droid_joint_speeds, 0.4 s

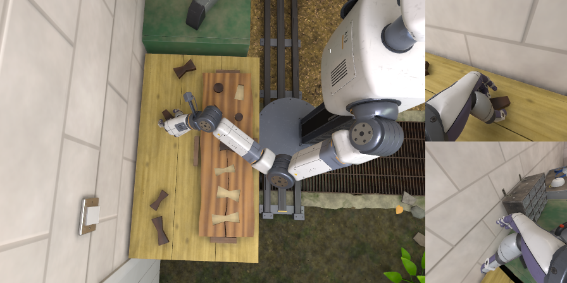R joints 56 46 -28 138 21 -110 126, 538 -251 1279, 82 35 -45, 40 -92 1, 96, tips 15 -12 123, 21 106 124, 4 106 125, -13 107 122, -28 104 102. L joints 27 15 -34 91 -1 -61 89, 667 92 903, 39 -50 -78, -79 -61 0, 33, tips 15 -14 125, 15 -80 125, 7 -43 74, -10 -40 66, -21 -39 60. Torso joints 763. Base. Camera 492 375 1974, 0 -17 -98, -100 -3 1

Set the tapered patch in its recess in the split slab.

[0.00, 0.00, 0.00, 0.00, 0.00, 0.00, 0.00, 0.00, 0.000, 0.000, 0.000, 0.000, 0.000, 0.000, 0.000, 0.000, 0.000, 0.000, 0.000, 0.000, 0.000, 0.000, 0.000, -0.02, -0.01, 0.00, -0.04, -0.02, 0.05, 0.01, 0.70, 0.000, -0.007, 0.000, 0.001, 0.012, 0.000, 0.000, 0.000, 0.000, 0.000, 0.000, 0.000, 0.000, 0.000, 0.000, 0.000, 0.000, 0.000, 0.000]
